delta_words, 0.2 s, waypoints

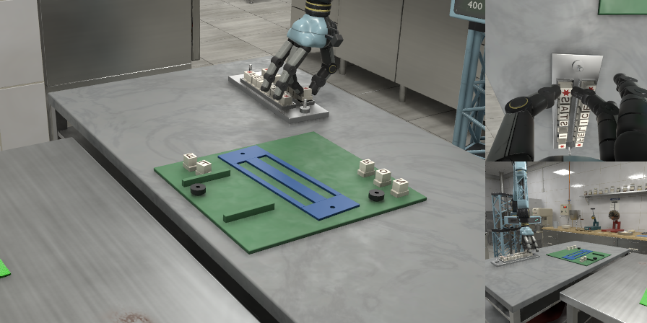R 167 639 1804, -9 100 -4, -89 -10 -45, 16, tips 0 -21 175, 30 95 177, 0 18 177, -30 94 177. Camera 702, 1 42 91, 100 -2 0

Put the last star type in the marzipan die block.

R left 1 down 5 away 1 tipaway 0 close 15t500518493i500500500m500472487r500500500
